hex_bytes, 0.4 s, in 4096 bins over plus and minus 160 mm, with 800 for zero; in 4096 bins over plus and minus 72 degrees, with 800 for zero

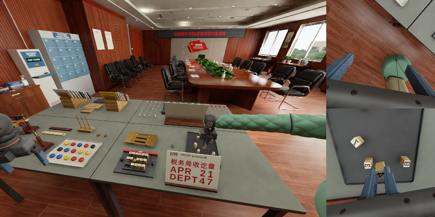R 307 626 596, 0 100 1, 100 0 -7, 15. L -565 438 299, 0 100 0, 96 0 28, 110. Camera 732, 0 48 88, 100 0 0

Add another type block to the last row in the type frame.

7BD36477B8017F8665FFA81F801812800800801000
